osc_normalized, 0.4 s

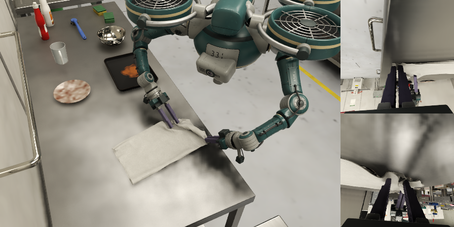R 228 -150 17, 31 71 -64, -92 40 -1, 28. L 263 22 20, -37 -67 -64, 88 -47 -1, 4. Camera 1094 150 977, -67 -24 -70, -35 93 1

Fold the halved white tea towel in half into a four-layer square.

[0.020, -0.010, 0.052, 0.000, 0.000, 0.000, 0.01, 0.000, 0.000, 0.000, 0.000, 0.000, 0.000, 0.85]
